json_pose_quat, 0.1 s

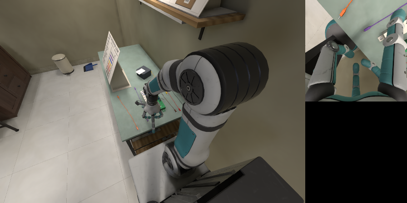R 362 -12 124, -8 1 -100, -7 -100 0, 26, tips 0 -21 133, 107 -35 134, 12 17 133, -13 17 133, -110 -35 132. Base. Head -25 51. Camera 9 155 780, 57 -27 -78, -42 -91 0
{"arm": {"position": [0.362, -0.012, 0.124], "rotation": [0.003, -0.998, 0.035, 0.043], "gripper": 0.026, "thumb": [0.000, -0.021, 0.133], "index": [0.107, -0.035, 0.134], "middle": [0.012, 0.017, 0.133], "ring": [-0.013, 0.017, 0.133], "little": [-0.110, -0.035, 0.132]}, "base": [0.000, 0.000, 0.000], "head": [-0.438, 0.893]}

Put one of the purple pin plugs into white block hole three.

{"arm": {"position": [0.380, 0.003, 0.117], "rotation": [0.004, -0.996, 0.083, 0.019], "gripper": 0.027, "index": [0.110, -0.036, 0.131], "middle": [0.013, 0.017, 0.133], "little": [-0.113, -0.037, 0.129]}}
